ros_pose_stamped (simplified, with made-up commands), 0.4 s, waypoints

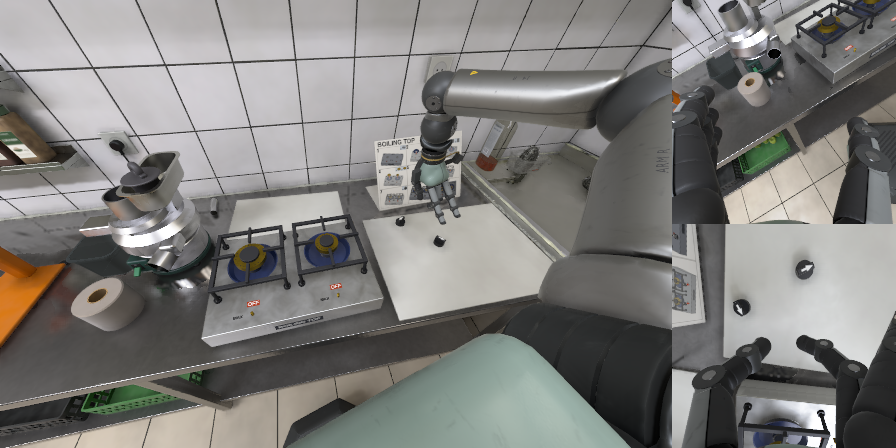R 512 -508 1031, -1 -17 -99, -100 -2 2, 25, tips 0 -22 145, 23 101 131, 0 20 147, -23 98 133. L 282 467 1163, 72 -46 -52, -66 -69 -30, 126, tips 0 76 145, 23 -74 147, 0 -74 147, -23 -74 147. Base. Head -24 45. Camera 130 -42 1471, 64 -28 -71, -40 -92 0
right_pose: {position: {x: 0.5122, y: -0.5080, z: 1.0308}, orientation: {x: 0.711, y: -0.698, z: 0.056, w: 0.066}}
right_gripper: {position: 0.0250}
right_thumb: {thumb_x: 0.0000, thumb_y: -0.0224, thumb_z: 0.1448}
right_index: {index_x: 0.0230, index_y: 0.1007, index_z: 0.1309}
right_middle: {middle_x: 0.0000, middle_y: 0.0203, middle_z: 0.1467}
right_ring: {ring_x: -0.0230, ring_y: 0.0979, ring_z: 0.1333}
left_pose: {position: {x: 0.2816, y: 0.4673, z: 1.1632}, orientation: {x: 0.779, y: -0.390, z: 0.490, w: 0.050}}
left_gripper: {position: 0.1261}
left_thumb: {thumb_x: 0.0000, thumb_y: 0.0757, thumb_z: 0.1449}
left_index: {index_x: 0.0230, index_y: -0.0741, index_z: 0.1465}
left_middle: {middle_x: 0.0000, middle_y: -0.0741, middle_z: 0.1465}
left_ring: {ring_x: -0.0230, ring_y: -0.0741, ring_z: 0.1465}
base: {forward: 0.0000, left: 0.0000, turn_left: 0.000}
head: {pan: -0.413, tilt: 0.786}

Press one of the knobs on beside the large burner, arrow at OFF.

right_pose: {position: {x: 0.5102, y: -0.4969, z: 1.0381}, orientation: {x: 0.711, y: -0.697, z: 0.060, w: 0.067}}
right_gripper: {position: 0.0244}
right_thumb: {thumb_x: 0.0000, thumb_y: -0.0217, thumb_z: 0.1454}
right_index: {index_x: 0.0230, index_y: 0.1037, index_z: 0.1279}
right_middle: {middle_x: 0.0000, middle_y: 0.0200, middle_z: 0.1468}
right_ring: {ring_x: -0.0230, ring_y: 0.1026, ring_z: 0.1286}
left_pose: {position: {x: 0.2783, y: 0.4794, z: 1.1590}, orientation: {x: 0.778, y: -0.386, z: 0.493, w: 0.053}}
base: {forward: 0.0008, left: -0.0117, turn_left: -0.025}
